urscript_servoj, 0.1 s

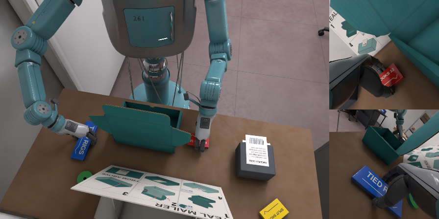R joints 61 48 -68 67 107 -59 -73, 525 -290 15, 0 0 -100, 26 97 0, 53, tips 15 8 124, 21 77 125, 4 77 125. L joints 30 13 -21 92 13 -72 11, 560 170 15, 0 0 -100, -98 19 0, 53, tips 15 -13 124, 21 -80 125, 4 -81 125. Torso joints 310. Base. Camera 941 33 878, -53 1 -85, 5 100 -3
servoj([1.0658, 0.8406, -1.1900, 1.1754, 1.8685, -1.0380, -1.2657]) # right
rq_move(113) # right
set_thumb([0.015, 0.008, 0.124]) # right
set_index([0.021, 0.077, 0.125]) # right
set_middle([0.004, 0.077, 0.125]) # right
servoj([0.5221, 0.2225, -0.3663, 1.6026, 0.2300, -1.2590, 0.1965]) # left
rq_move(115) # left
set_thumb([0.015, -0.013, 0.124]) # left
set_index([0.021, -0.080, 0.125]) # left
set_middle([0.004, -0.081, 0.125]) # left
set_torso([0.310])
set_base([0.000, 0.000, 0.0000])

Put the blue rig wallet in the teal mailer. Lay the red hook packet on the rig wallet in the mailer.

servoj([1.0653, 0.8424, -1.1901, 1.1768, 1.8672, -1.0376, -1.2643]) # right
rq_move(161) # right
set_thumb([0.016, 0.030, 0.121]) # right
set_index([0.021, 0.067, 0.123]) # right
set_middle([0.004, 0.074, 0.124]) # right
servoj([0.5230, 0.2226, -0.3660, 1.6006, 0.2305, -1.2586, 0.1962]) # left
rq_move(162) # left
set_thumb([0.016, -0.035, 0.121]) # left
set_index([0.021, -0.069, 0.124]) # left
set_middle([0.004, -0.076, 0.124]) # left
set_base([0.000, 0.000, -0.0002])
